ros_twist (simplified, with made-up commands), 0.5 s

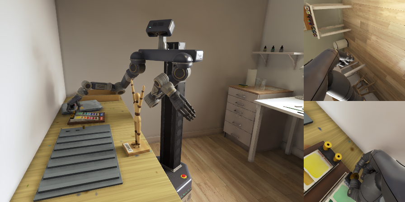R 502 -479 50, 0 0 -100, 96 -27 0, 2, tips 17 35 105, 19 61 107, 7 44 70, -9 40 62, -21 39 56. L 199 342 186, -70 29 -65, -58 -76 29, 96, tips 15 12 123, 21 -106 124, 4 -106 125, -13 -107 122, -28 -104 102. Base. Camera 1057 883 533, -70 -66 -27, -69 72 1

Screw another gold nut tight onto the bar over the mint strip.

right_twist: {linear: {x: -0.001, y: 0.002, z: 0.001}, angular: {x: -0.01, y: 0.00, z: -1.97}}
right_gripper: {position: 0.000}
right_thumb: {thumb_x: -0.002, thumb_y: -0.017, thumb_z: 0.013}
right_index: {index_x: -0.003, index_y: 0.014, index_z: 0.013}
right_middle: {middle_x: 0.000, middle_y: 0.000, middle_z: -0.010}
right_ring: {ring_x: -0.001, ring_y: 0.002, ring_z: -0.007}
right_little: {little_x: 0.000, little_y: 0.001, little_z: -0.006}
left_twist: {linear: {x: 0.000, y: 0.000, z: 0.000}, angular: {x: 0.00, y: 0.00, z: 0.00}}
left_gripper: {position: 0.096}
left_thumb: {thumb_x: 0.000, thumb_y: 0.000, thumb_z: 0.000}
left_index: {index_x: 0.000, index_y: 0.000, index_z: 0.000}
left_middle: {middle_x: 0.000, middle_y: 0.000, middle_z: 0.000}
left_ring: {ring_x: 0.000, ring_y: 0.000, ring_z: 0.000}
left_little: {little_x: 0.000, little_y: 0.000, little_z: 0.000}
cmd_vel: {linear: {x: 0.000, y: 0.000}, angular: {z: 0.000}}
